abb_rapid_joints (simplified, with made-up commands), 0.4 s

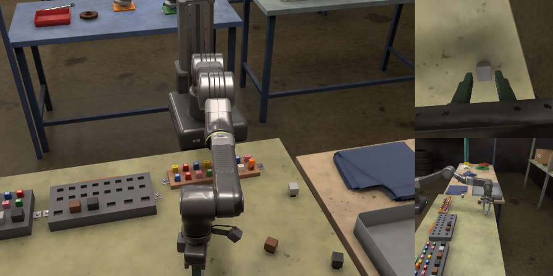R joints 10 76 16 0 88 -82, 801 -203 58, 0 0 -100, 95 -32 0, 36. Torso joints 509. Base. Camera 1478 -339 971, -78 18 -60, 23 97 0
MoveAbsJ [10.4,75.6,16.2,0.0,88.0,-81.9], v10, fine, tool0;
g_MoveTo 36.3;
Set_torso [509.5];
Set_base [0.0,0.0,0.0];

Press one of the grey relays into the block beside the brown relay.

MoveAbsJ [10.5,76.8,17.1,0.0,86.2,-82.5], v60, fine, tool0;
g_MoveTo 0.3;
